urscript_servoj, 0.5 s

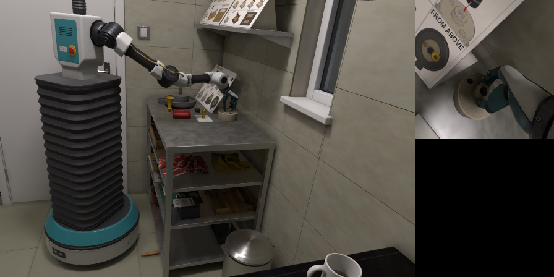R joints 35 42 50 32 -54 3, 513 -648 903, 1 0 -100, 88 -47 1, 35, tips 16 20 125, 25 69 126, 6 70 125, -10 43 56, -22 42 51. Torso joints 406. Base. Camera -1176 -1222 1390, 86 35 -36, 41 -91 8
servoj([0.6028, 0.7416, 0.8680, 0.5646, -0.9487, 0.0478])
rq_move(162)
set_thumb([0.016, 0.020, 0.125])
set_index([0.025, 0.069, 0.126])
set_middle([0.006, 0.070, 0.125])
set_ring([-0.010, 0.043, 0.056])
set_little([-0.022, 0.042, 0.051])
set_torso([0.406])
set_base([0.000, 0.000, 0.0000])

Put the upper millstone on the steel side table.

servoj([0.6027, 0.7376, 0.8581, 0.5648, -0.9435, 0.0447])
rq_move(111)
set_thumb([0.016, 0.010, 0.125])
set_index([0.024, 0.079, 0.126])
set_middle([0.007, 0.080, 0.125])
set_ring([-0.010, 0.042, 0.060])
set_little([-0.022, 0.041, 0.053])
set_base([0.000, 0.000, 0.0002])
